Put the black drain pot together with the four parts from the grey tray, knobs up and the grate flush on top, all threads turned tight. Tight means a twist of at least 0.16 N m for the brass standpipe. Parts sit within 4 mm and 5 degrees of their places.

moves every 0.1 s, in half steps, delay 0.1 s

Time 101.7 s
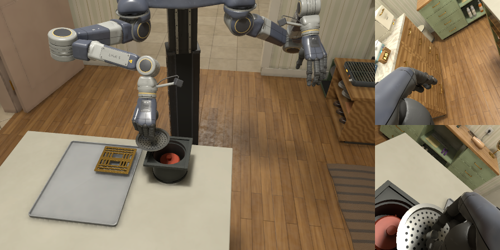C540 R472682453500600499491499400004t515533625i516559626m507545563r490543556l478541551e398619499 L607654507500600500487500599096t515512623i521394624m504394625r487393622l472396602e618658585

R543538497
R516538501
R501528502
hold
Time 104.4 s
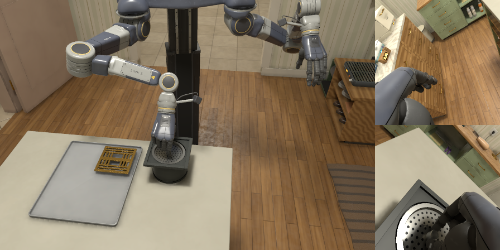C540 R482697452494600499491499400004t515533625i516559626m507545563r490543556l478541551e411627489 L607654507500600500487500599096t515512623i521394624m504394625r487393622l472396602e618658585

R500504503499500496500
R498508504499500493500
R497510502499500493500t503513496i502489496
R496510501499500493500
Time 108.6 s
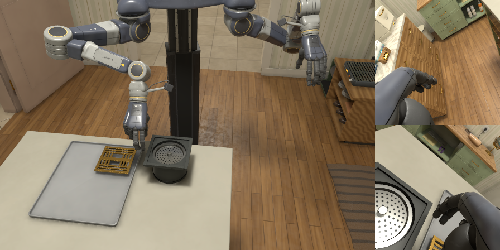C540 R457689457500600497490497401054t515512625i523582626m506579626r490540566l478539559e389621508 L607654507500600500487500599096t515512623i521394624m504394625r487393622l472396602e618658585

R404510519497502500500t500509500i500488500m500489500e448490596
R411518519498502501500t500509500i500488500m500494500
R428532515498502501500t500510500i500493500m500496500
R447548511t500504500i500496500
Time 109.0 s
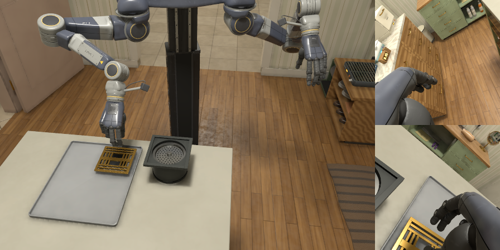C540 R437692461499600496488496401030t515523625i524568626m506567626r490540566l478539559e377619529 L607654507500600500487500599096t515512623i521394624m504394625r487393622l472396602e618658585

R469560506498502501500t500504500
R484564505e498548507
R494552505e502536499
R497534502
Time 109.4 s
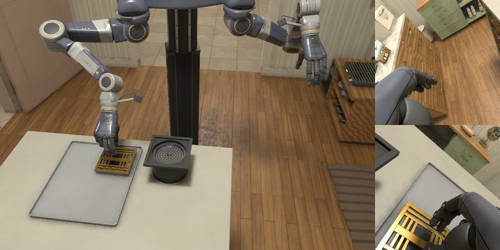C540 R431705462499600495487495401023t515527625i524566626m506565626r490540566l478539559e375628535 L607654507500600500487500599096t515512623i521394624m504394625r487393622l472396602e618658585

R501514502
R501504502
hold
hold
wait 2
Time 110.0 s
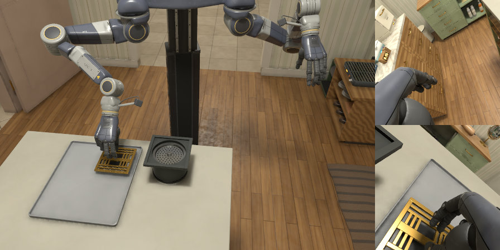C540 R431708462499600495487495401023t515528625i524566626m506565626r490540566l478539559e375632535 L607654507500600500487500599096t515512623i521394624m504394625r487393622l472396602e618658585

R498510501
R498522501
R498530501499502498500
R498532501
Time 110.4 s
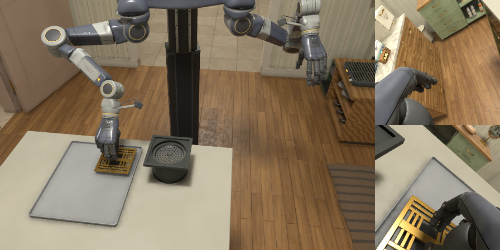C540 R431712462499600495487495401023t515528625i524566626m506565626r490540566l478539559e375634535 L607654507500600500487500599096t515512623i521394624m504394625r487393622l472396602e618658585

R498530501
R498522501
R501512502
Rm500501500
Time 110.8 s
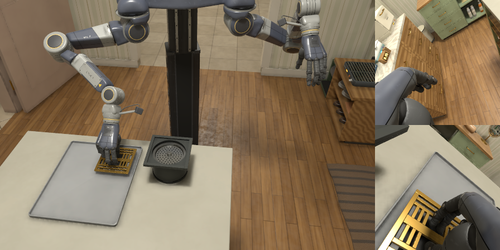C540 R431717461500600494487494401022t515528625i524566626m506564625r490540566l478539559e376640536 L607654507500600500487500599096t515512623i521394624m504394625r487393622l472396602e618658585

Rm500502500
R498502501m500503500
hold
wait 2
Rm500502501
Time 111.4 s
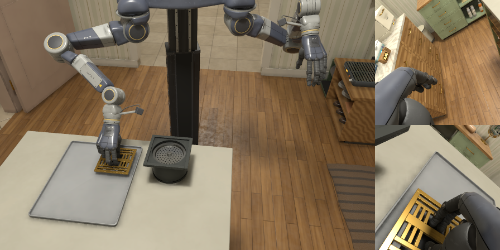C540 R431717461499600494487494401022t515528625i524566626m506565625r490540566l478539559e376640536 L607654507500600500487500599096t515512623i521394624m504394625r487393622l472396602e618658585

Rt500504500i500495500m500499501
Rt500506500i500493500m500497501
Ri500493499m500496500
Rt500506500i500492500m500494500
Rt500501500i500498500m500494500
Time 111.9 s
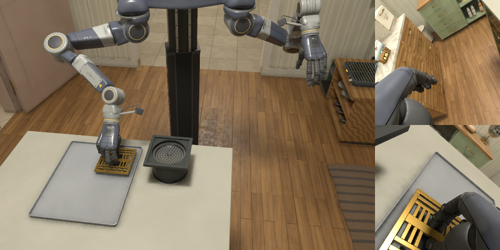C540 R431717461499600494487494401014t515533625i524560626m506563626r490540566l478539559e376640536 L607654507500600500487500599096t515512623i521394624m504394625r487393622l472396602e618658585

Ri500499499m500495500
Rt500506498i499494498m500498499
Rt501514496i498490497m500496497r500500498l500501498
Rt501520493i498487496m500493496r500500497l501500497
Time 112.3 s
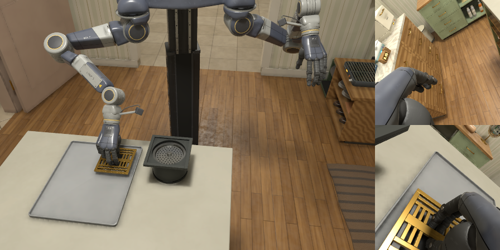C540 R431718461499600494487494401011t515533625i524559626m506559626r490540566l478539559e376640536 L607654507500600500487500599096t515512623i521394624m504394625r487393622l472396602e618658585

Rt502521493m499492496l501501497
R500498503i497487495m499492496r500500497l501501498
R500486503t502519493r500500497l501501498e501482492
R498470501l500500498
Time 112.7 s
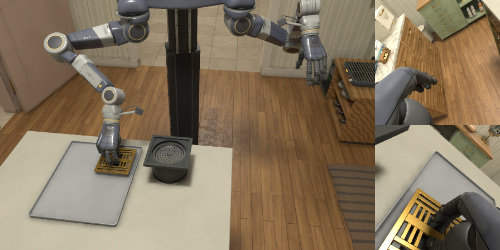C540 R431718461500600494486494401009t515535625i525559626m506559625r490540562l479540556e376640536 L607654507500600500487500599096t515512623i521394624m504394625r487393622l472396602e618658585

R500440500r500500497l500500498
R501412502
R501396502r500501497l500501498e497416500 Le500502500
R506392501e504412499
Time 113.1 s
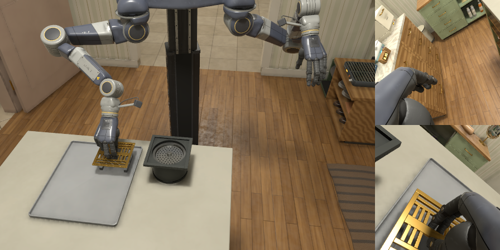C540 R431706461500600494486494401009t515535625i524558626m506559625r490540559l479540554e375631536 L607654507500600500487500599096t515512623i521394624m504394625r487393622l472396602e618658585

R528402496e512428480
R553420494r499501499l500501499e521450456
R580452489e531480423
R595484485e543504398
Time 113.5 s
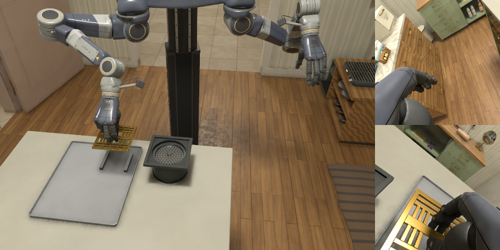C540 R437686461499600494486494401009t515535625i524558626m506559625r490541557l478541552e377615532 L607654507500600500487500599096t515512623i521394624m504394625r487393622l472396602e618658585

R601502483t503520493i498488496r500501499l500500499e560518388
R601508483e572522391
R602510484e577522400
R601510487e584522409
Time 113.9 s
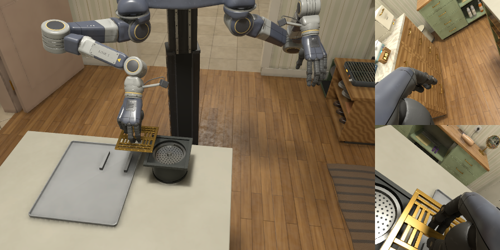C540 R458686456499600494486494401009t515535625i524558626m506559625r490542556l478542551e389618509 L607654507500600500487500599096t515512623i521394624m504394625r487393622l472396602e618658585

R594510488e585520424
R584510488e579516439
R555514493
R523520497497500500500
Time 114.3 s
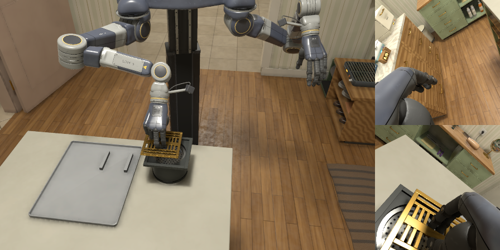C540 R479689453499600494486494401009t515535625i524558626m506559625r490543556l478542551e406622492 L607654507500600500487500599096t515512623i521394624m504394625r487393622l472396602e618658585

R501514502
R497500502
R497496502
hold
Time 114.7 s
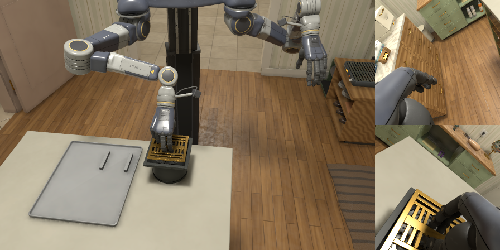C540 R483692452499600493486493401009t515535625i524558626m506559625r490543556l478542551e410625490 L607654507500600500487500599096t515512623i521394624m504394625r487393622l472396602e618658585

hold
R500500503
R497502502498502501500
R497504502497504500500
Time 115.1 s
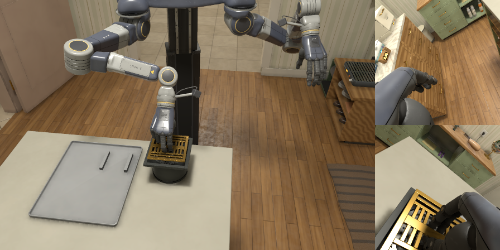C540 R483692452499600493486493401009t515535625i524558626m506559625r490543556l478542551e410625490 L607654507500600500487500599096t515512623i521394624m504394625r487393622l472396602e618658585

R497506502497504500500
R498506504
R498504501
R498504501
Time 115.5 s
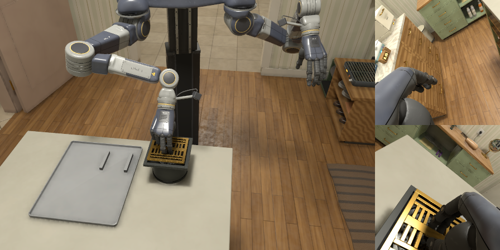C540 R482694452499600492484492402009t515535625i524558626m506559625r490543556l478542551e411627489 L607654507500600500487500599096t515512623i521394624m504394625r487393622l472396602e618658585

R500502503
hold
R501496504
R501496504
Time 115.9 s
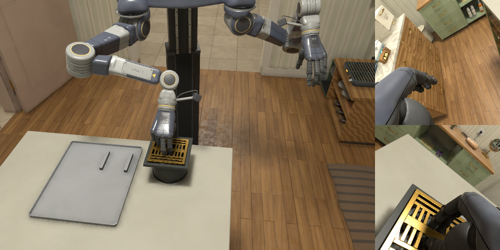C540 R483696452499600492484492402009t515535625i524558626m506559625r490543556l478542551e411628489 L607654507500600500487500599096t515512623i521394624m504394625r487393622l472396602e618658585

R501498504
R500500503502500496500
R498502501504500495500
R498502501505500494500
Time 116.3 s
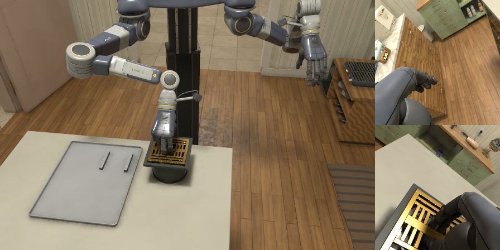C540 R483696453500600492484493402009t515535625i524558626m506559625r490543556l478542551e411628489 L607654507500600500487500599096t515512623i521394624m504394625r487393622l472396602e618658585

R498502501505500494500e491498505
R498500501504500495500
R498498501
hold
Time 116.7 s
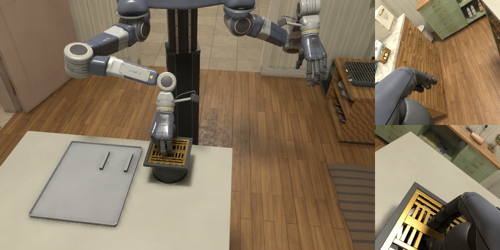C540 R483697453504600496484496401009t515535625i524558626m506559625r490543556l478542551e409628490 L607654507500600500487500599096t515512623i521394624m504394625r487393622l472396602e618659585

hold
R500500503t502511496i499493497m500496498
Rt500501500i500499500m500499500
R500498503t500499500i500501500m500502500
R500496503t500498500i499503500m500503500
R498496501t500497500i499504500m500504500
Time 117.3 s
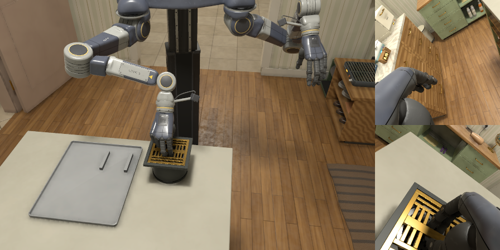C540 R483697453504600496484496401012t515533625i524560627m506560625r490543556l478542551e409629490 L607654507500600500487500599096t515512623i521394624m504394625r487393622l472396602e618658585

R497492502t500493499i500508499m500507500r500499502l500499501
R497482502t500495499i500505499m500504500r500499504l500499504
R497468502t500497500m500501500l500499503
R496448505i500499500r500499506l501499505
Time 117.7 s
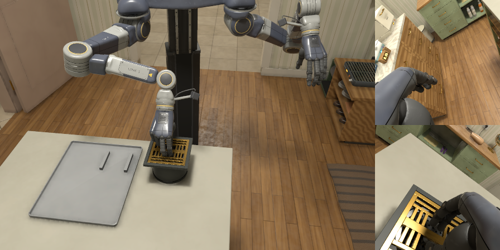C540 R483694453504600496484497401024t514528624i524566626m506566625r490541559l478541553e409628491 L607654507500600500487500599096t515512623i521394624m504394625r487393622l472396602e618659585

R494434512t501501500i500499500e491460507
R488428530r500499505l500500503e487456513
R483426546r500500502l500500502e479458519
R480428559r500500502e477460523
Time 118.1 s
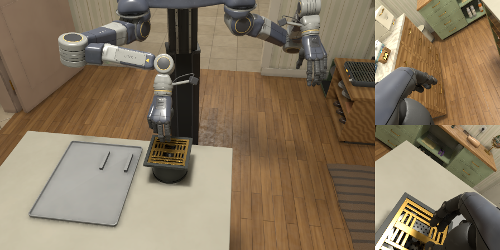C540 R481680457504600496484497401022t515528624i524565626m506565625r490540565l478540557e406620492 L607654507500600500487500599096t515512623i521394624m504394625r487393622l472396602e618658585

R478432563e477460526
R481448550l501500501e483472521
R487468533e487498510
R494486515e494510502
